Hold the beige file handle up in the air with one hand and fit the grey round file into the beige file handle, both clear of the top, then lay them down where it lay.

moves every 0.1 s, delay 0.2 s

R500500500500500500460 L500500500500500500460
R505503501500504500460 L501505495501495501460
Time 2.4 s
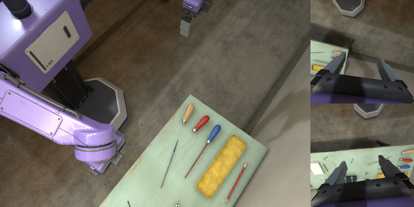C569 R474667273500600500554500584094e399595308 L535655384500600500555500584094e488610452

R514509503500511500460 L502514488502486504469
R526517505501520499460 L505526478503475507500
R536525507501528499467 L507537469504465510500
R543530507501533499500 L509544462503459512500e515507452
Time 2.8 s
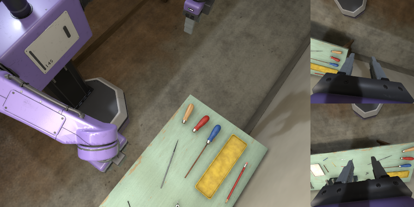C569 R477669274500600500562500578023e403596309 L535658381497600502544500590046e488609447

R545532508501536499500 L508546459502455514500e517514452
R545532509501536498500 L508547459500454514500e518520457
R544533510500536498500 L507547458498454514500e517523462
R544533509500536498500 L507547457496454513500e516525469
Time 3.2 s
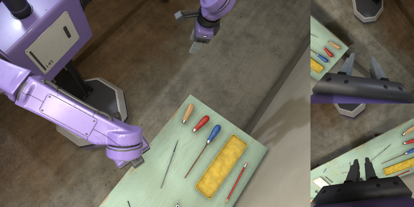C569 R493681277501600501590498544019e416605311 L539674366479598498491500600046e493613431

R544535509500537498500e533541498 L507547456495454513500e515526476
R543536507500537498500e531544495 L508547456493454512500
R541538507500537498500e528547494 L508548455491454511500
R536538506500535498500e524548493 L507546458490456510500
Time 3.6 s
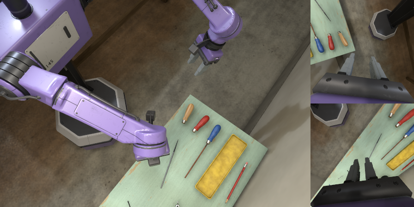C569 R505690280503600501599497510019e428618311 L541688354471594483448499586046e498621422

R531537506499532498500e520548495 L506542462490460508500
R524533504499525498500 L504536469491468505500
R517528502499518498500 L502529476494477503500
R510521501 L500521484496487501500
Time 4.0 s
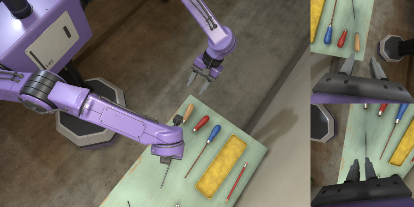C569 R517704282504600499595496471019e436634309 L543704340475588459414499551046e501627420

R505514500500505499500 L499514490
R502508500 L499508495
hold
hold
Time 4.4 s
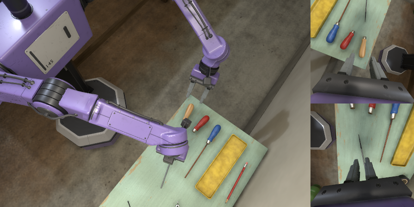C569 R519709282505600499593495464019e437641309 L543708337478587455410500544046e502629418

hold
R500502500 L499502499
R501516500 L496513493
R501531500500501501500 L493526487
R502541500 L491534483
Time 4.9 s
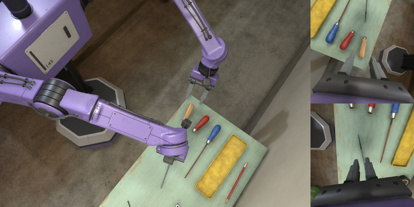C569 R519709282505600498593495464019e437642308 L542709336478587455410500544046e502629418

R502539499 L492533483
R501529499 L494525488
R500518500500500500500 L495515492
hold
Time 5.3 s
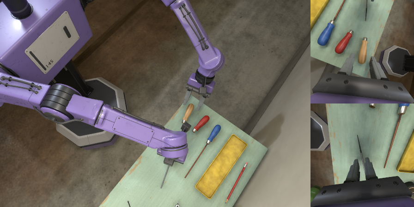C569 R519721282504600499593496464019e439651308 L540719331478587456410500544046e503635412

R500504500
R500503500 L500501500
L500501500
hold
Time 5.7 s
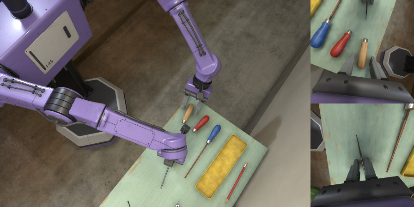C569 R519724282504600498593496464019e439653307 L539722330478587455410500544046e503636412

hold
R500502500500500500481 L500500499500500500460
R500501500 L500499499500500500460
R501500500 L500499499500500500475
hold
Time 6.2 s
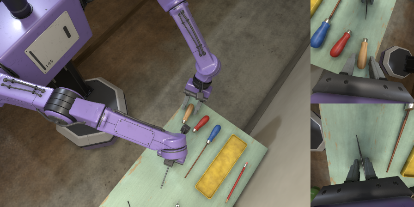C569 R519724282504600499593496464004e439653308 L539722330478587455410500544025e503636411

hold
R500500500
hold
hold
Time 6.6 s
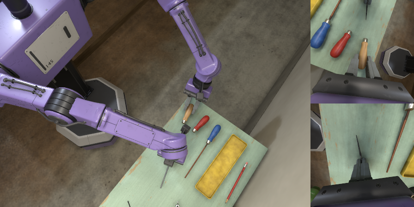C569 R520724282504600499593496464004e439653308 L539722330478587455410500544024e503636412

hold
R500495500 L500493500
R500489499500500499500 L499487499
R502484498498499493500 L498481498499498501500
R502482497496498487500e489442505 L496479497499496501500
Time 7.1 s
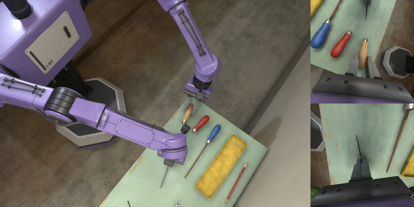C569 R520723282504600499593496464004e439651308 L539720330478587455410500544024e503635412

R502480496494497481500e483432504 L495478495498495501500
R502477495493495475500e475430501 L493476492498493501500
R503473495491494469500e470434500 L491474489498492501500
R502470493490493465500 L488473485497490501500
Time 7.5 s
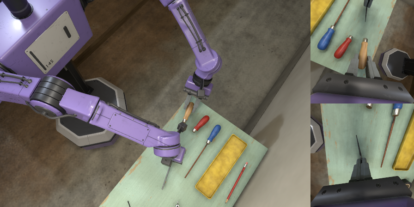C569 R521716280526596493591473468004e435632309 L537712328480586452408500538024e501630413

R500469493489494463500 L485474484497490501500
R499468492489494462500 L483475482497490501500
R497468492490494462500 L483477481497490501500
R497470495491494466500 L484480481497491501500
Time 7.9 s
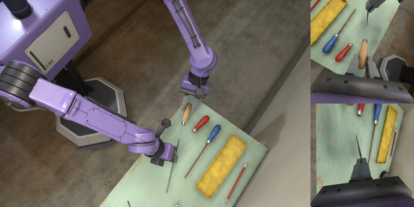C569 R521707278559580486577440479004e423615306 L533705323484584448404500529024e498623413

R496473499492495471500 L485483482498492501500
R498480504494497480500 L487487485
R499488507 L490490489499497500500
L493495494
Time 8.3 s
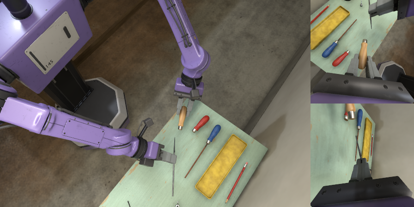C569 R520698277583554484553416490004e413612293 L528699317489583445402500520024e494618412

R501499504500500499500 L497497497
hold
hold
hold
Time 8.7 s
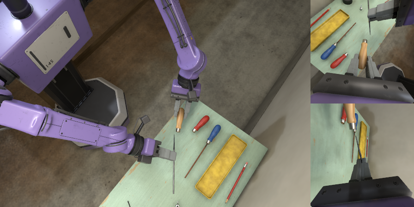C569 R520697279585550484549414491004e412611293 L527697315489582444402500519024e492616411

hold
R500503503500504500500 L495497501500496500500e496493503
R501506506500508500500 L490494501500492499500e491486504
R501505507500508500500 L490494501500492499500e490486503
R500502505 L493496501
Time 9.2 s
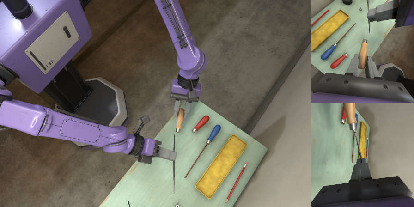C569 R520697279585550482549414490004e414611296 L526697315490582444401500517024e491615411

hold
hold
R500501499
hold
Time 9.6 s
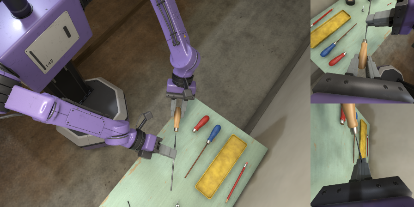C569 R520698281583550477548414487004e417610301 L524696316495582444401501511024e490613412

L500499501
hold
hold
hold
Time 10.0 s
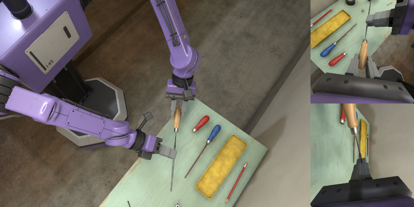C569 R520698281583550477548414487004e417610300 L524696316494582444401501511024e490613412

R500500501
R500500503501501500500
R500500505
R500499507
R501499511
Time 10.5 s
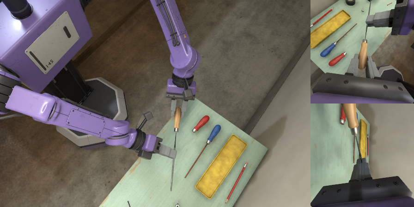C569 R520698281583550477548414486004e417610301 L524696315494582444401501511024e490613412

R501498516
R503498521500499500500 L500500500499500500500
R503498525501497500500
R504498524505492499500 L500501500
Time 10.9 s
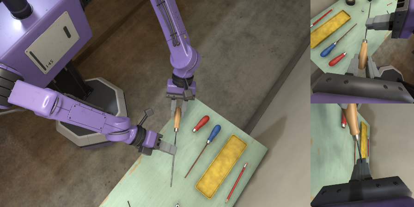C569 R521698286583551477548414485004e418609305 L524696315494582444401501511024e490613412

R503499520507487497500 L500501500499500502500
R503499515507484490500e481523436 L499501498499499508500
R501498511506484481500e480534430 L498500495500498516500
R501498508503489475500e487539442 L498500494501498522500
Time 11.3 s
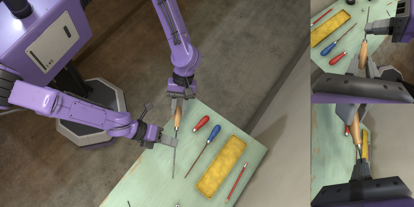C569 R522698291588547489545412486004e416611297 L524696317491582444401496511025e491613413

R500498508500494473500e496538459 L498500495501497525500
R500498508498498474500 L498500496501497526500
R500498508497499474500 L498500496501497526500
R500498508497499474500 L498500496501497526500
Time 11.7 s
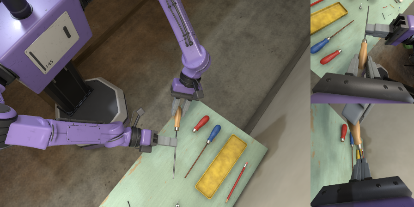C569 R522697291597523493522403487004e413623282 L524696317473579446404473508025e496621412

R500499507497499475500 L498500495501497525500
R499499508498499481500 L498500495501497518500
R500499509499498490500 L498500496499498509500
R499498510501497504500 L499500496498499496500
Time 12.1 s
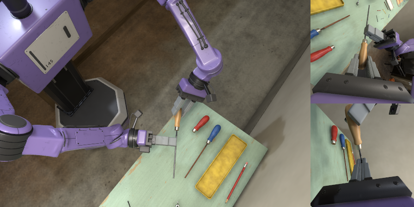C569 R522697291599497490496401491004e418634280 L524696317454571447415448505025e500630409

R499498510502495515500 L498499496497500485500
R499498510503495522500 L498499495496501478500
R500499510504495524500 L498500495496502475500
R500500510504495525500 L499500494496503474500
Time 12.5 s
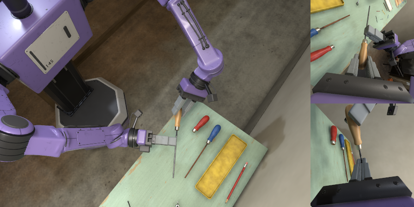C569 R522697292599507491506401490004e416629280 L524696317461574446410457505025e499626410

R501500509504495526500 L499501494496503474500
R500500509504495526500 L499500494497503474500
R500499510504495525500 L498500494497502475500
R500499510503496518500 L498500495497502482500
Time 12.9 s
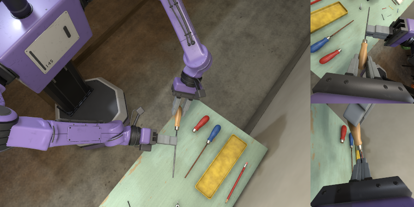C569 R522698292593535494534407487004e412619284 L524696317482581444402484509025e494617412

R501499510502497509500 L498500495498501491500
R501499510501498495500 L498501495499500505500
R502499509500499485500 L498501494501499515500
R501499508499499477500e502526478 L497501493501498522500
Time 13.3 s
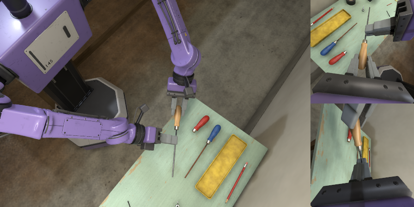C569 R522697293588548496547413486004e412614289 L524696317493582443401499511025e490612413

R501499508498499475500e505530480 L497501493501497525500
R500498508497499474500 L497501494501497526500
R500498509497499474500 L498500495501497526500
R500498509497500473500 L498500495501497526500
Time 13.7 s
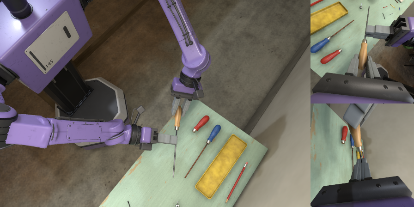C569 R522697293598520492519403488004e414622283 L524696317470579446405469507025e495620411

R500499508498499476500 L498500494501497524500
R500499508499498490500 L498500494499498510500
R500499508501496506500 L498500494497500495500
R499498509502495518500 L498499495496501481500
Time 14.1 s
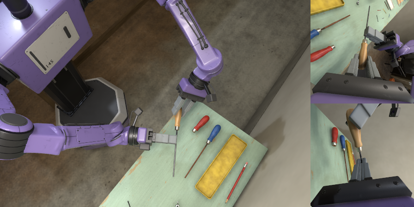C569 R523697293600499490498401490004e418633281 L524696317455572447414450505025e499630408

R498498509503495523500 L497499496496502476500e489473509
R499499509504495525500 L498499495496502474500
R501500508504495526500 L499501495496502474500
R501501508504495526500 L500501495496503474500
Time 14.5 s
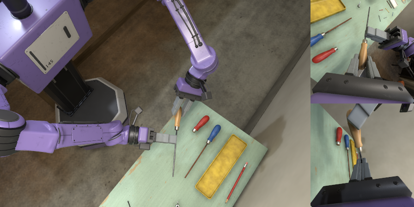C569 R522697293598521493520403488004e414624282 L524696317471578445405470508025e496622411

R500500509504495524500 L499500495496503475500
R499499508503496517500 L498499495497502482500
R500499508502497510500
L498500495499501497500
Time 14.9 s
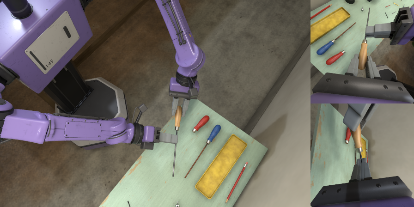C569 R522697294588548497547413486004e412615288 L524696317493582443401499511025e491613413

hold
R501500507501498500500
hold
hold
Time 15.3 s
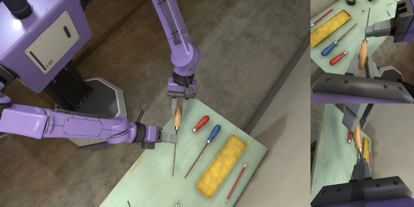C569 R522697294587550497549414485003e412614289 L525696317494582443401501511024e490612413

R499500501500500500500 L498500495500500500500
R498500496498502501500 L498500495
R498500493
R498500492 L499500496500500500500
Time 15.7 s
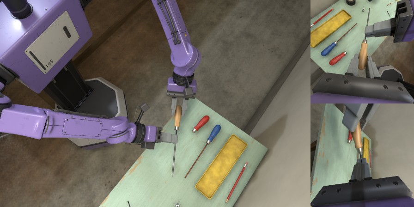C569 R522697293587549497548414485004e412614289 L524696316494582443401501511024e490612412

hold
L500500500
hold
hold
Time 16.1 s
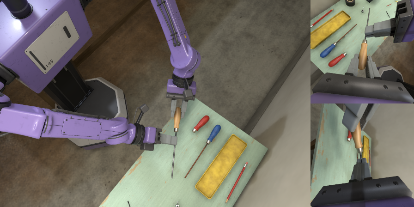C569 R521697292587550496549414486004e412613289 L524696315494582443401500511024e490613412

hold
R500500500500501500526 L500499502
R500500501
R500500502
hold
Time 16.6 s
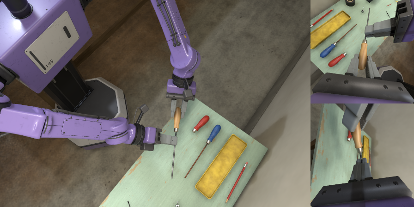C569 R521697292587550496549414485030e412613289 L524696315494582443401501511024e490613412

hold
hold
hold
hold
hold
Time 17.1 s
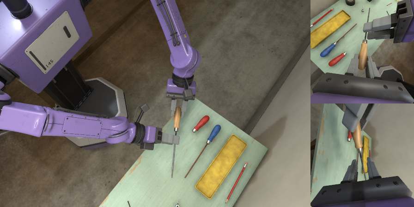C569 R521697293587550495549414485030e412613290 L524696315494582443401501511024e490612412

R487494498
R473488495 L502501501500501500500
R458483489 L509506508499505500500
R450484484 L518513517498511501500
R448486478 L528525526497518501500
